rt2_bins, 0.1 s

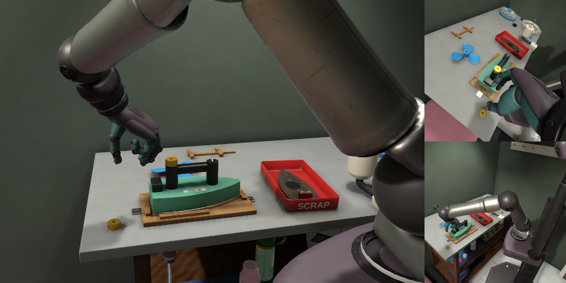R 549 189 148, 28 11 -95, -12 -98 -14, 36, tips 15 21 124, 23 72 126, 6 72 125, -10 40 65, -22 39 58. Base. Camera -133 435 426, 79 -52 -32, -54 -84 1

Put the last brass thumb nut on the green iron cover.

0 128 135 114 118 129 161 161 128 128 128 128 128 128 128 128 128 128 128 128 128 128 129 128 128 128
